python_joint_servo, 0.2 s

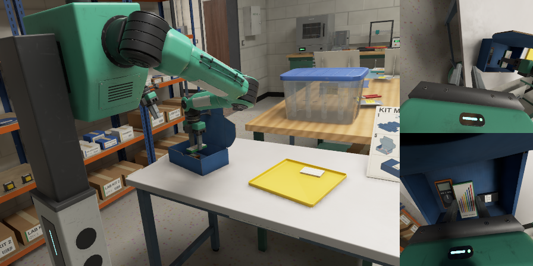R joints 60 10 -94 82 61 -78 84, 523 46 87, 0 0 -100, -14 -99 0, 43. L joints 75 66 -100 105 91 -49 27, 543 323 197, 13 -36 -92, -14 -93 34, 26. Torso joints 823. Base. Camera -438 -880 590, 70 65 -31, 65 -75 -9
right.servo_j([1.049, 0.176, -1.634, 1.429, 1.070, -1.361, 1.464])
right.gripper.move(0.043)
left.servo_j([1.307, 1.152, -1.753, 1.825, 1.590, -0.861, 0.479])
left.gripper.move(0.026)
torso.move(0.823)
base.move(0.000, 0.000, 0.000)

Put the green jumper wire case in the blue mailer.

right.servo_j([1.002, 0.159, -1.647, 1.359, 1.034, -1.308, 1.439])
right.gripper.move(0.033)
